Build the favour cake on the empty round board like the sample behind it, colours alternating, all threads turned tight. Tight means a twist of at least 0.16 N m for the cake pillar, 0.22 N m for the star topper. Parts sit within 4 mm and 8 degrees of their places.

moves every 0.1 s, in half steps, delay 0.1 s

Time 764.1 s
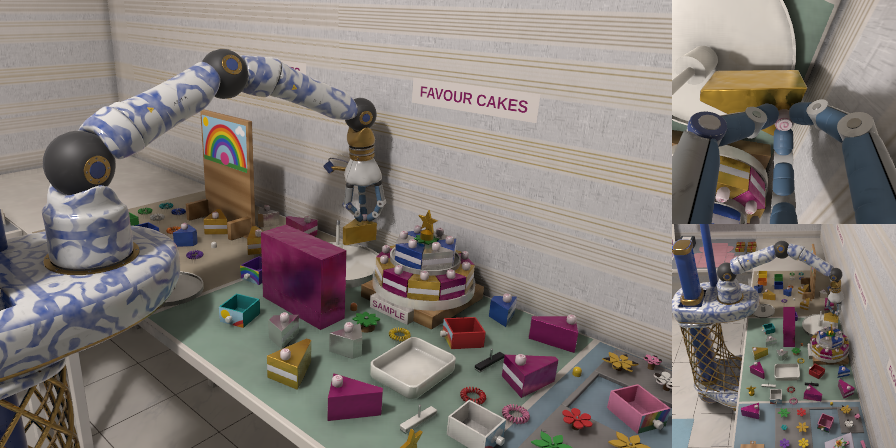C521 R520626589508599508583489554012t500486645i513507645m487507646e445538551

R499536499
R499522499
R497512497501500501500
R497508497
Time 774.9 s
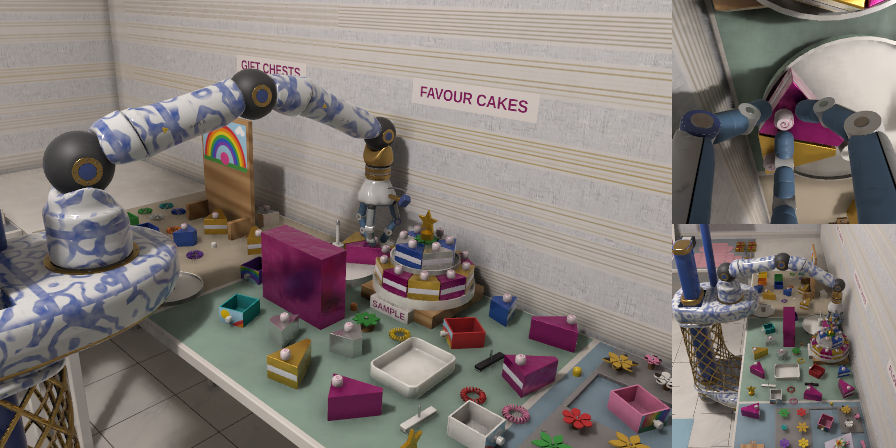C521 R526635577500600498402500483025t500479647i518510646m482510646e460545537

R499494499i501500500
R498474496
R497452489500504500500t500497500i503502500m497502500
R492432462500510500500e481434485
R487422432500518500500
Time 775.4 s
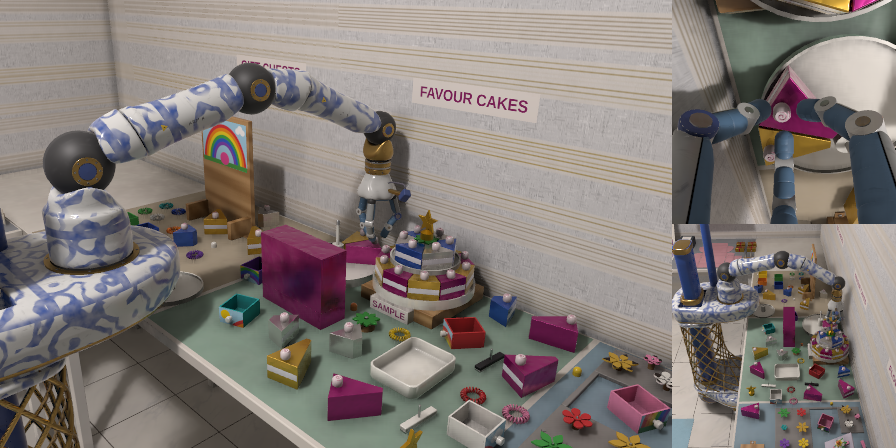C521 R525628575500600498401500485029t500477646i519511646m481511646e458537536

R483418411500524500500
R482422400499526501500
R481430396499528501500
R479436392499530501500
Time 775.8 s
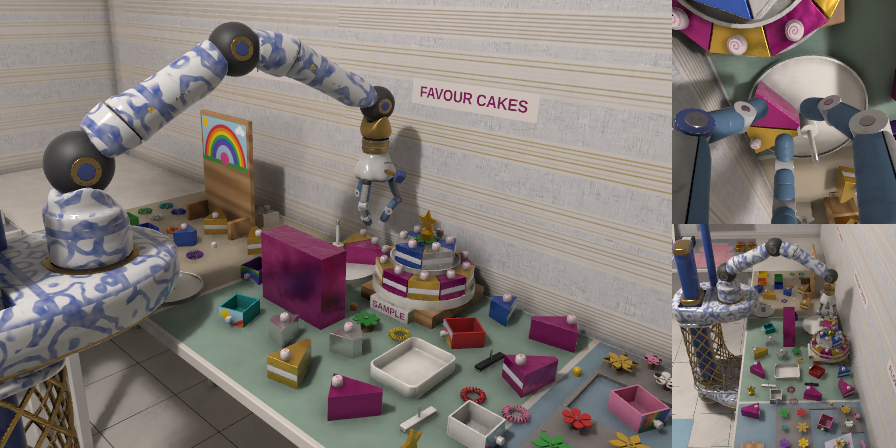C521 R523614559500600499400500499032t500476646i521512646m479512646e453522528

R478450384499530501500
R478466379499532501500
R478486376500534500500
R478500373500534500500e478468459
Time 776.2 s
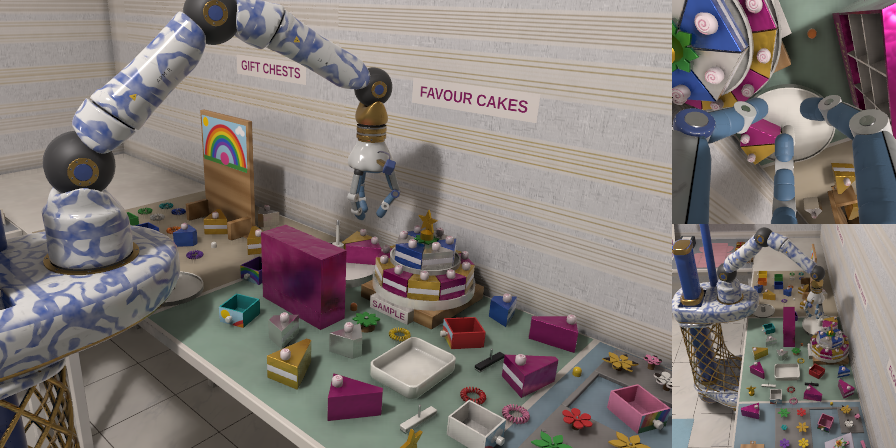C521 R518603532500600499403500524032t500476646i521512646m479512646e444506514

R478508376499534501500
R478512376499534501500
R478518376499534501500
R476524377500534500500
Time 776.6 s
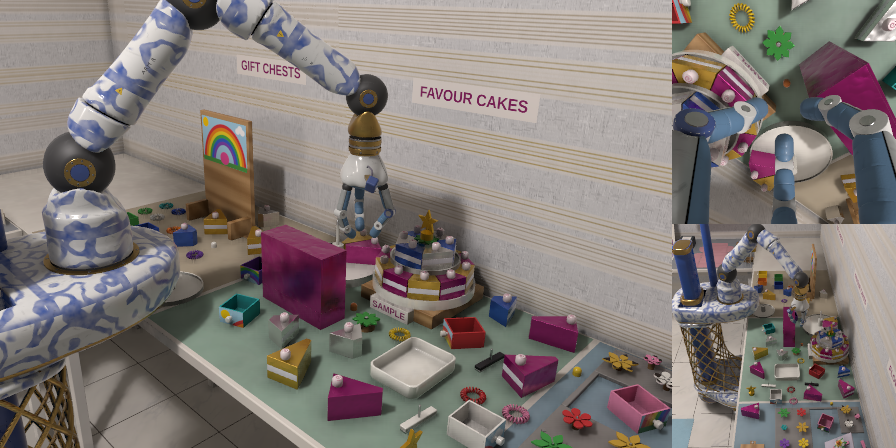C521 R513605506500600500412500547032t500476646i521512646m479512646e442502506

R478532382500532500500
R478536379500532500500
R479538380500532500500
R479538383499532501500
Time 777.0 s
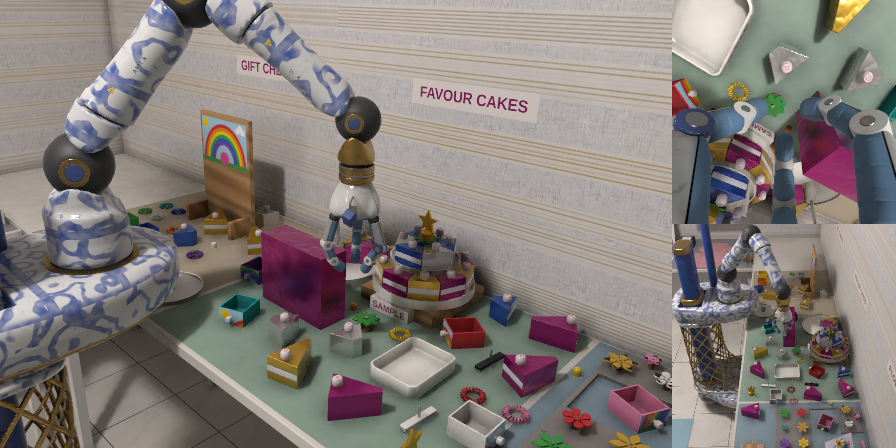C521 R509611484500600500424500565032t500476646i521512646m479512646e443502499

R478540384499530501500e526520461
R479540386500524500500e527522457
R479540392500518500500e521522443
R481538401499512499500e513520429
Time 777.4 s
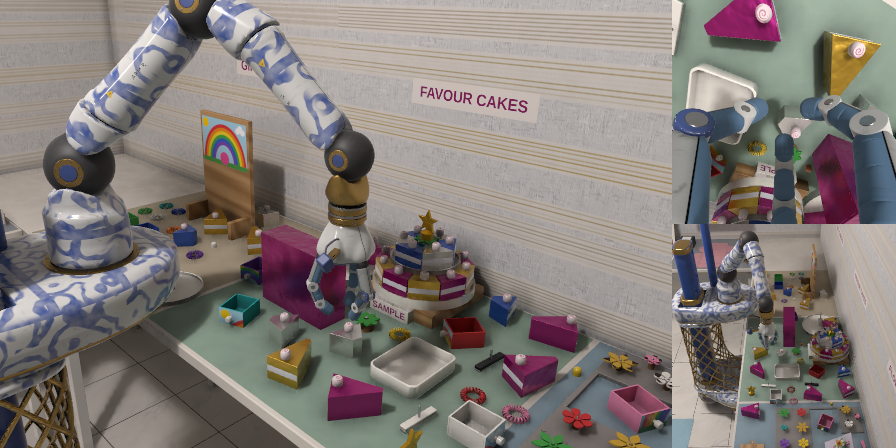C521 R504620456499600501441499580032t500476646i521512646m479512646e450507486

R486530425499506499500e503514433
R490518449e499510449
R497508477e498506476
R500502494e498502493
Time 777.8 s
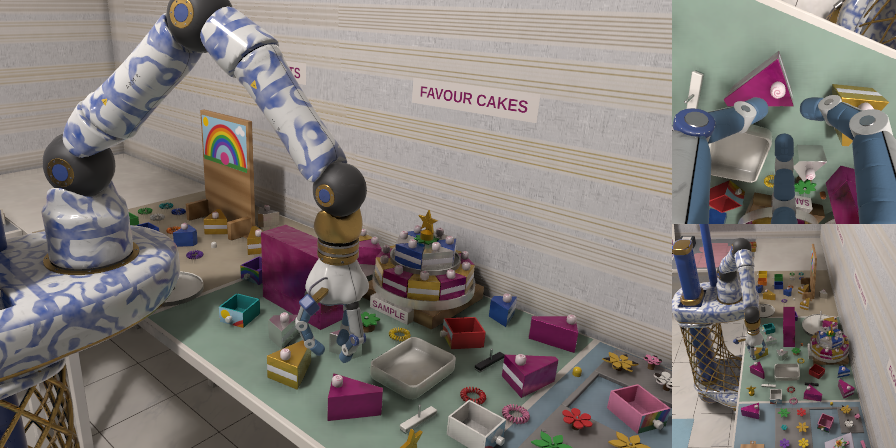C521 R501626443500600501444499583032t500476646i521512646m479512646e450509476

hold
hold
R503514500
R507530498t500502500i498499500m502499500e510516481
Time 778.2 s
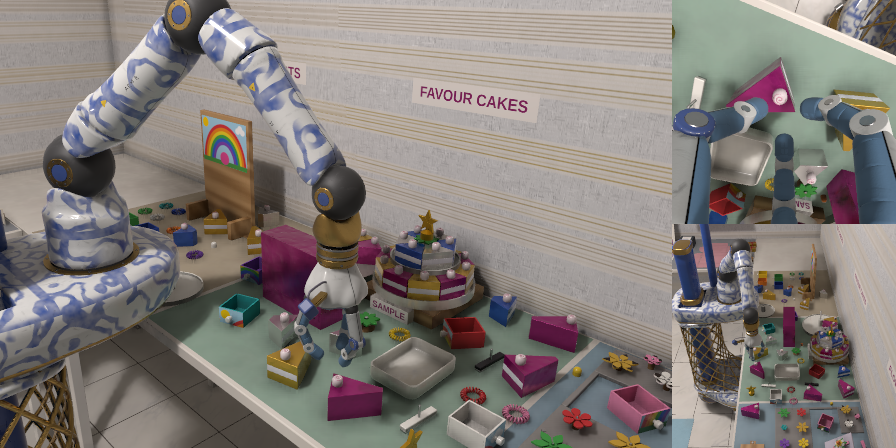C521 R501626442500600500444500583032t500476646i521512646m479512646e450509475

R508540500t500503499i496498499m503498499e515520478
R506542500t500502500i499499500m501499500
R503536503t500503499i497498499m503498499
R501528501t500501501i499499501m501499501
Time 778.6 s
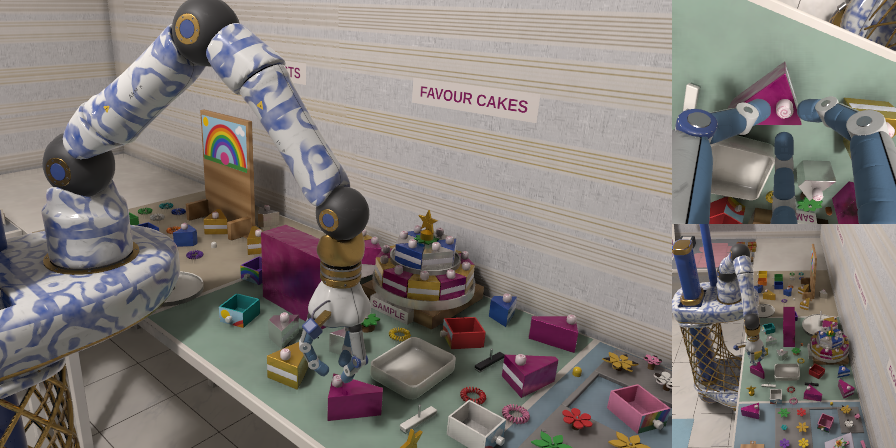C521 R503635442500600500444500583027t500478646i519511646m481511646e453513472

R500518500t500504501i497498501m503498501
R500512500i497498501m503498501
Rt500505500i496497500m504497500e498502493
Rt500504499i495497498m505497498
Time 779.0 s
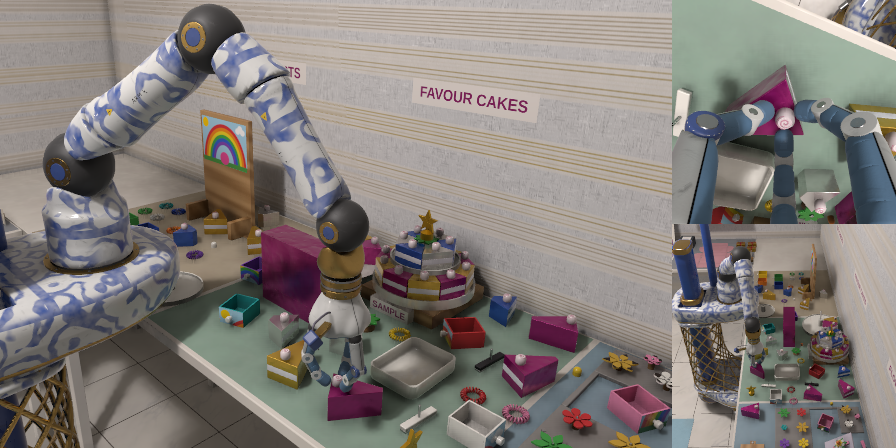C521 R503638442500600500444500583020t500482647i516509647m484509647e455516471

Rt500502500i498499500m502499500
Rt500503499i495498498m504498498
R500500500t500507497i491495496m509495496
Rt500510495i487493493m513493493
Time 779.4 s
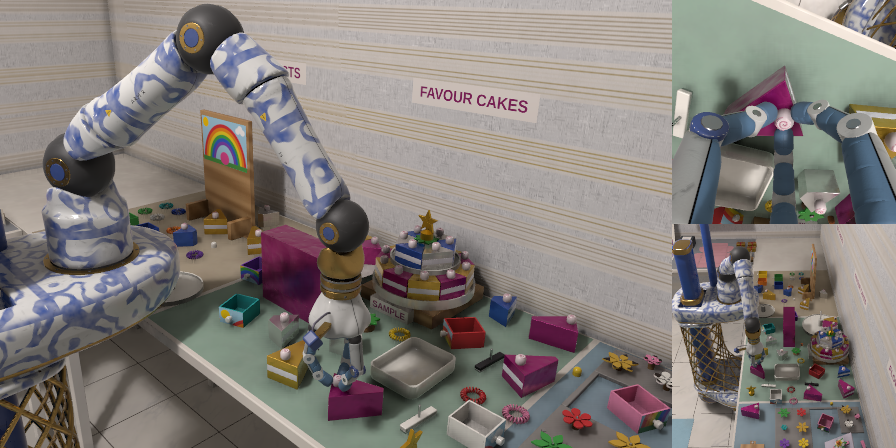C521 R503638442500600500444500583014t500485647i513508647m487507646e455516470

Ri488493493
Rm511494494
hold
Ri489493494
